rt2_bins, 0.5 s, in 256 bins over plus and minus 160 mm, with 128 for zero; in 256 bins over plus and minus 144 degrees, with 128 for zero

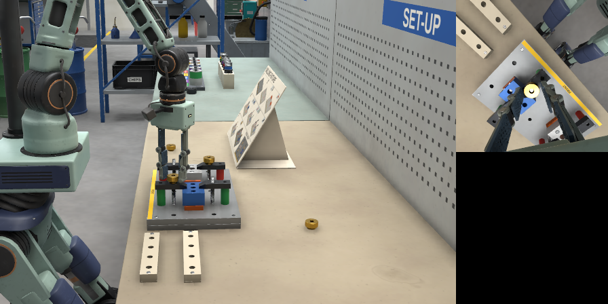R 332 -21 119, -1 0 -100, -87 48 1, 41. Base. Camera 347 -1526 630, 8 95 -29, 100 -8 1

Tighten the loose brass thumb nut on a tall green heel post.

0 128 128 128 128 128 177 178 128 128 128
